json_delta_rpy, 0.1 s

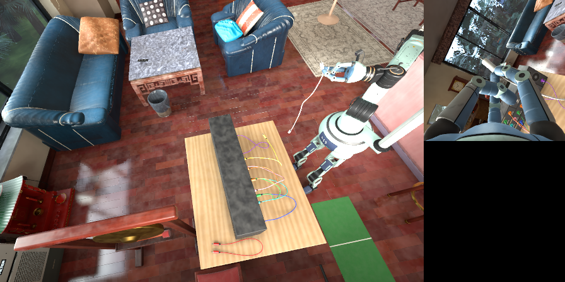R 305 -134 635, 73 -68 1, 1 -1 -100, 13, tips 0 28 99, 7 5 146, -6 5 146. Base. Camera 1034 319 1254, -15 -49 -86, -90 43 -9

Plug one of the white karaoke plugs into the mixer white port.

{"arm": {"grip": 0.10}, "base": {"forward": 6.1, "left": 17.3, "turn_left": -1.2}}
